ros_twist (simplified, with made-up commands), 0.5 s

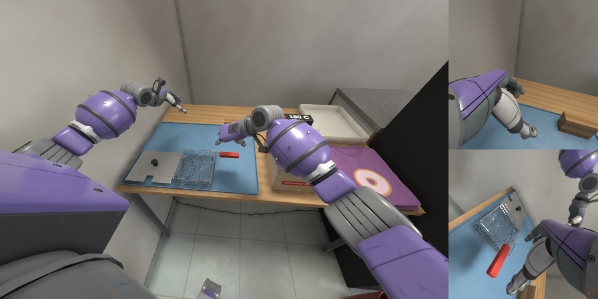R 503 204 204, 46 15 -87, -35 94 -2, 65, tips 15 -8 124, 16 102 125, 6 44 74, -10 40 66. L 577 484 269, 54 -40 -74, -65 -76 -6, 73, tips 15 -3 125, 21 -90 126, 4 -91 126, -13 -91 121. Base. Head 26 45. Camera 95 35 613, 64 31 -71, 43 -90 0

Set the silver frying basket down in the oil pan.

right_twist: {linear: {x: 0.004, y: 0.002, z: -0.061}, angular: {x: 0.00, y: 0.00, z: 0.00}}
right_gripper: {position: 0.065}
right_thumb: {thumb_x: 0.000, thumb_y: 0.000, thumb_z: 0.000}
right_index: {index_x: 0.000, index_y: 0.000, index_z: 0.000}
right_middle: {middle_x: 0.000, middle_y: 0.000, middle_z: 0.000}
right_ring: {ring_x: 0.000, ring_y: 0.000, ring_z: 0.000}
left_twist: {linear: {x: 0.000, y: 0.000, z: 0.000}, angular: {x: 0.00, y: 0.00, z: 0.00}}
left_gripper: {position: 0.073}
left_thumb: {thumb_x: 0.000, thumb_y: 0.000, thumb_z: 0.000}
left_index: {index_x: 0.000, index_y: 0.000, index_z: 0.000}
left_middle: {middle_x: 0.000, middle_y: 0.000, middle_z: 0.000}
left_ring: {ring_x: 0.000, ring_y: 0.000, ring_z: 0.000}
cmd_vel: {linear: {x: 0.000, y: -0.001}, angular: {z: 0.000}}
head: {pan: 0.00, tilt: 0.00}
